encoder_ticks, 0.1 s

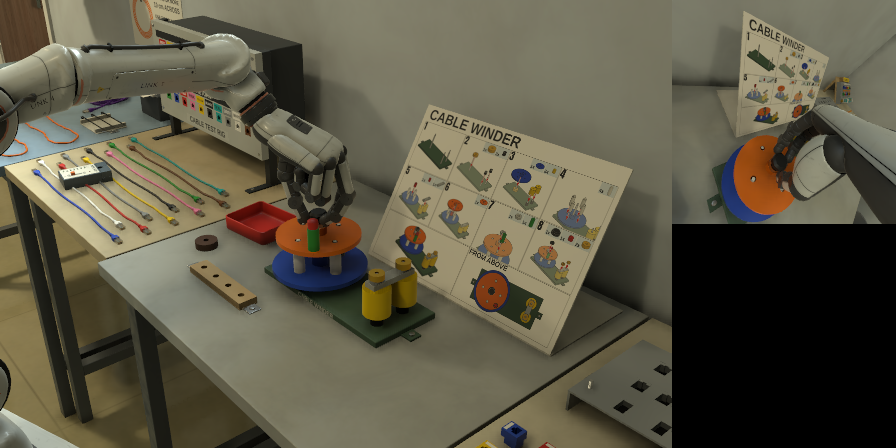R joints 10 10 89 -60 78 54, 626 -218 134, 3 -2 -100, 27 -96 3, 21, tips 11 44 175, 35 89 178, 7 84 176, -13 61 79, -32 60 72. Torso joints 307. Base. Camera -356 -873 700, 76 48 -45, 52 -85 -2
2162,2161,3063,1369,2938,2661,21,11,44,175,35,89,178,7,84,176,-13,61,79,-32,60,72,307,0,0,2048

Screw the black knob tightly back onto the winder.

2161,2164,3045,1370,2953,2645,27,15,39,175,35,94,178,8,91,177,-14,61,81,-31,60,73,307,0,0,2048
